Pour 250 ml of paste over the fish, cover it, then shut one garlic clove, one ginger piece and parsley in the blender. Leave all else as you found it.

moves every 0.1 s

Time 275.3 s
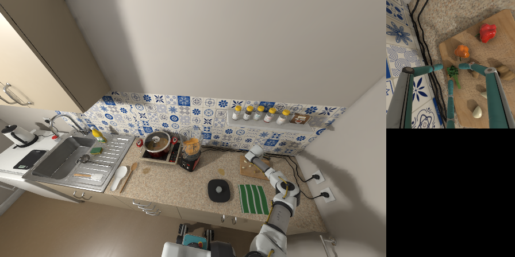C547 R655773402545587521422550463048t500470700i527515700m473515699e616675301

R500510499
hold
hold
hold
hold
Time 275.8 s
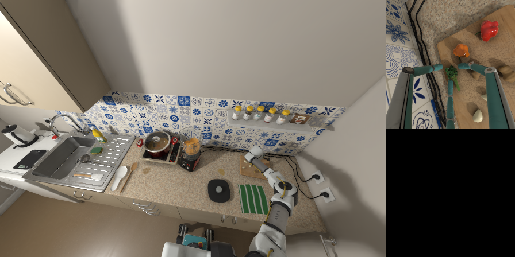C547 R655775403545587521422550463047t500470700i526514699m474514699e615677302

Ri500502500
Rm500502501
Ri500503501
Ri500503501
hold
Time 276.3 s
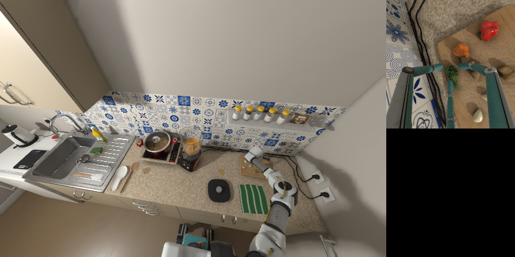C547 R655775403545587521422550463047t500470700i527514699m474514699e615677302

Rt500504500i497500501m503500501
R500503499t500510500i492497500m508496500
R501505499t500512500i489495500m511495500
R501505499t500512500i489495500m511495500
R500505499t500501500i500501500m500501500
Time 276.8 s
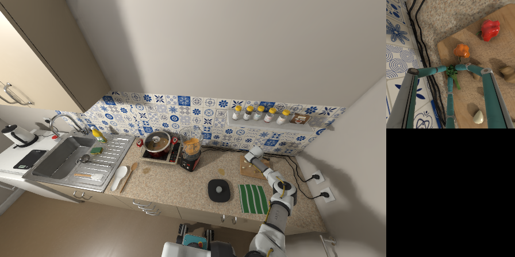C547 R656775403545587521422550463029t500480700i520509700m481509700e615677302

Rt500504498i494499498m505499498
R500503498t500508496i489496496m510496496
R499497498i490497498m509497498
R498490498i489497498m510496498
R496481498t500508498
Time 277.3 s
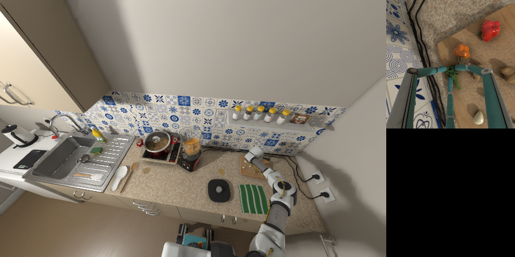C547 R656775403545587521422550463028t500481699i519510699m482509699e615677302

R495475498i489494497
R495474497
R496479498
hold
hold
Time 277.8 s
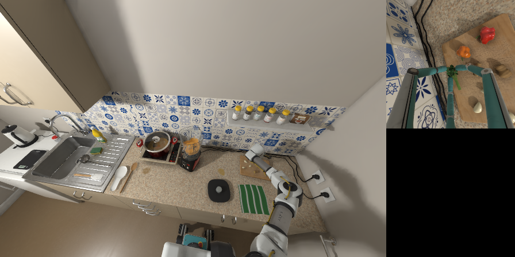C547 R654767402545587521422550463028t500481699i519510699m482510699e618673300

hold
hold
hold
hold
hold
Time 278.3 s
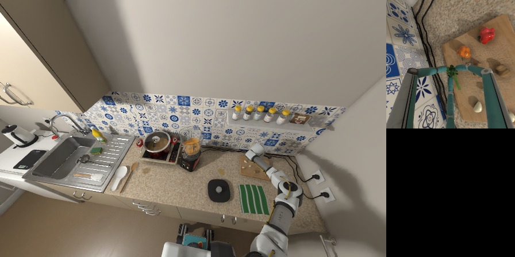C547 R654767402545587521422550463028t500481699i519510699m482510699e617673300

Rm511495496
hold
hold
hold
hold
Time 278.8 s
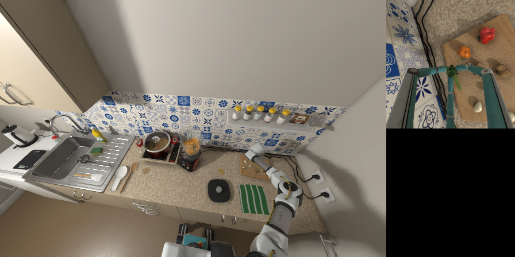C547 R654767402545587521422550463027t500481699i519510699m482510699e617673300

hold
hold
hold
hold
hold
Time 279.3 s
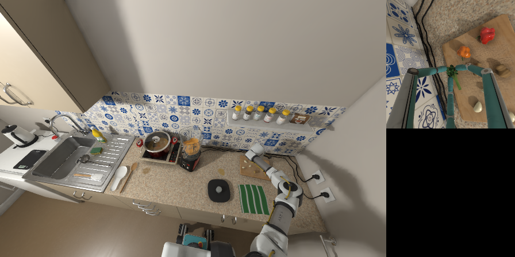C547 R654767402545587521422550463027t500481699i519510699m482510699e618673300

hold
hold
hold
hold
hold
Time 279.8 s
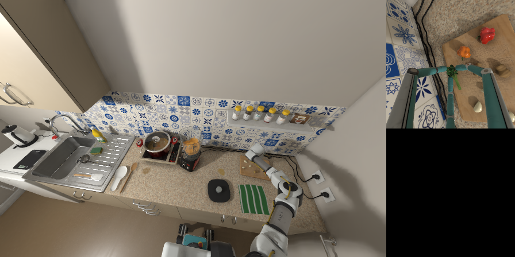C547 R654767402545587521422550463027t500481699i519510699m482510699e618673300

hold
hold
hold
hold
hold
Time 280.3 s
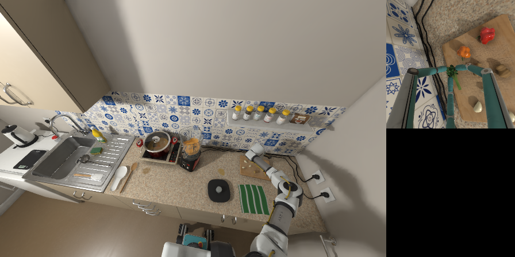C547 R654767402545587521422550463027t500481699i519510699m482510699e618673300

hold
Rt500506498i489493496m510495497
hold
hold
hold
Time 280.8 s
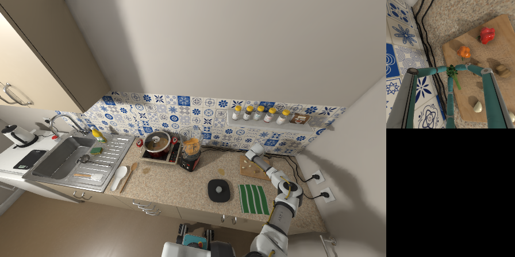C547 R654767402545587521422550463028t500481699i519509699m482509699e618673300

R490491495
R480484492501498499500e509488493
R465472487501495499500
R452464483501493499500
R441455480501492499500
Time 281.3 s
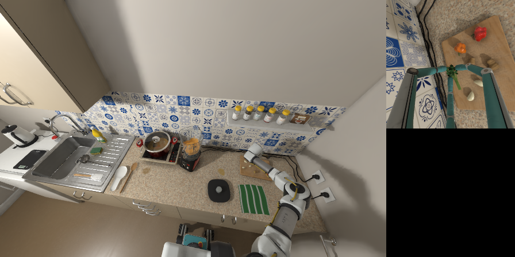C547 R648762400545586523423551461027t500481699i519509699m482509699e622667295

R433451479501491498500
R429447479501490498500
R427445481501490498500e506475493
R427444483501490499500e501475498
R426444485501490499500e496474504
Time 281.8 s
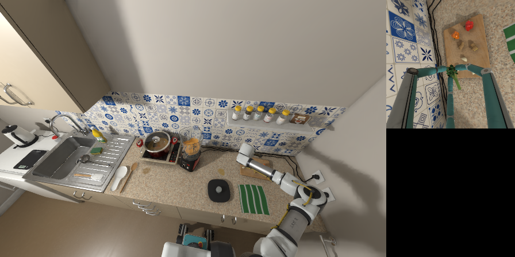C547 R618740393544584532431554452027t500481699i519509699m482509699e627657290

R426445488501490498500e492475508
R427444490501490498500
R427443493501490498500
R427442495501490498500
R427443497501490498500
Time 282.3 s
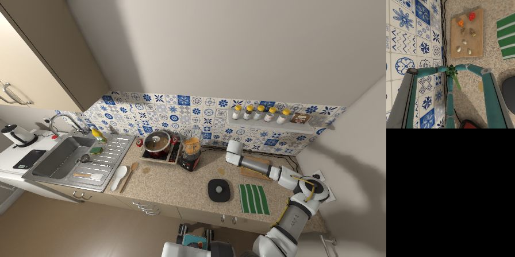C547 R588716390541582540440557444027t500481699i519509699m482509699e621646296

R427443499501490498500
R428443500501490498500e467468524
R428443501501490498500e465467523
R427443501501490499500e462467522
R426445502501490499500e459469521
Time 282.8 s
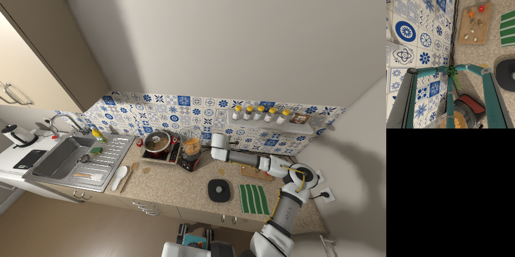C547 R560694391537580547450560437027t500481699i519509699m482509699e608634306

R425450507501490499500e454472522
R425455512500490499500e450476522
R424464519499490500500e445482523
R425473525498490501500t500507499i488495496m509495497e442488523
R426481531497490502500e441495522
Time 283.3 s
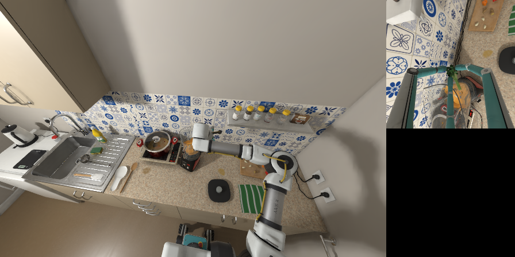C547 R530677398530580551460559430027t500481699i519509699m482509699e587624316

R428488535497490502500e439500521
R432499536497490502500e439507520
R438510533498491502500e445512517
R454527525498493502500
R470541516
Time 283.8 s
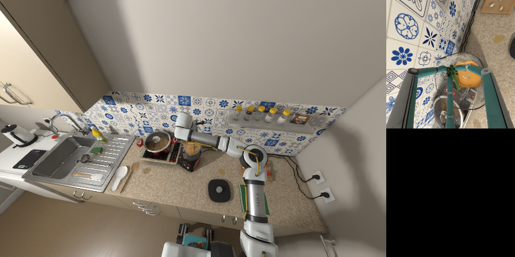C547 R508680414522584550468555423027t500481699i518510699m482509699e566629327

R486552507
R495555502
R498548499
R499537499
R498522499501499500500
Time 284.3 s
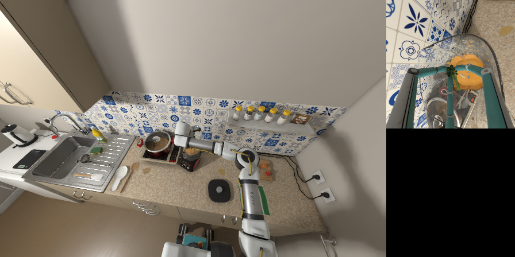C547 R503701417520584550469554422027t500481699i518510699m482509699e566640330

Ri489494496m510497497
hold
R499500498
hold
hold
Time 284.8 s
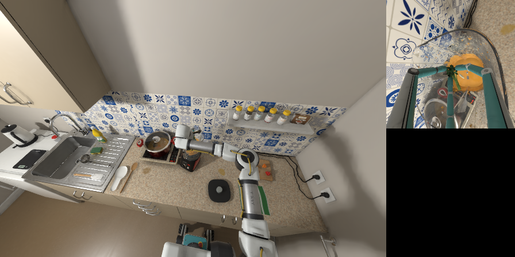C547 R503704417520584551469555422027t500481699i519509699m482509699e566641331

hold
hold
hold
hold
hold
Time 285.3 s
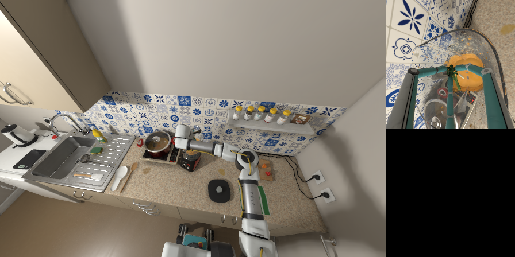C547 R503704417520584551469555422027t500481699i519509699m482509699e566641331

hold
hold
hold
hold
hold
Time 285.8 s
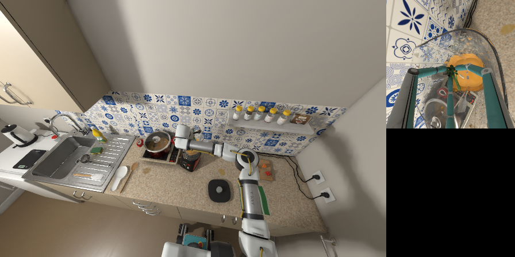C547 R503704417520584551469555422027t500481699i519509699m482509699e566641331

hold
hold
hold
hold
hold
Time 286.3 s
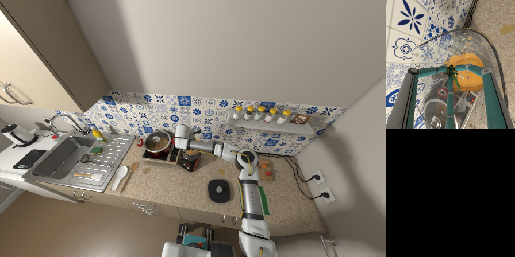C547 R503704417520584551469555422027t500481699i519509699m482509699e566641331

hold
hold
hold
hold
hold
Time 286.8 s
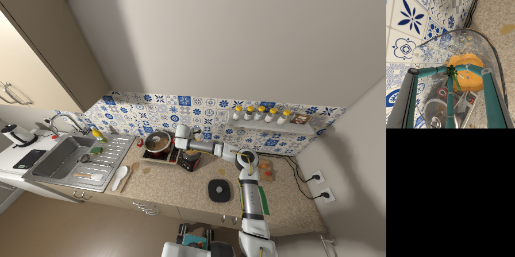C547 R503704417520584551469555422027t500481699i519509699m482509699e566641331

hold
hold
hold
hold
hold
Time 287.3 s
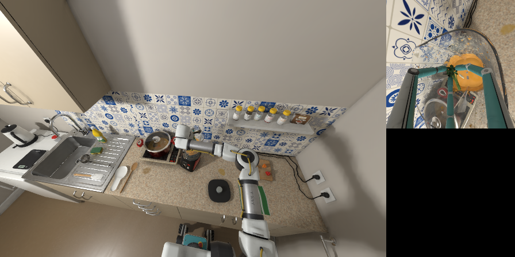C547 R503704417520584551469555422027t500481699i519509699m482509699e566641331

hold
hold
hold
hold
hold
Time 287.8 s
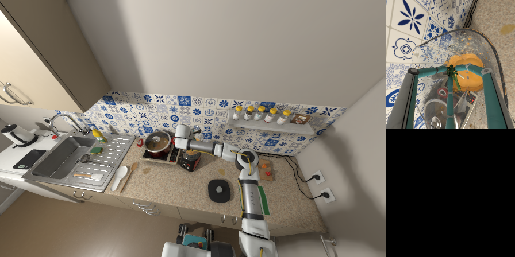C547 R503704417520584551469555422027t500481699i519509699m482509699e566641331

hold
hold
hold
hold
hold
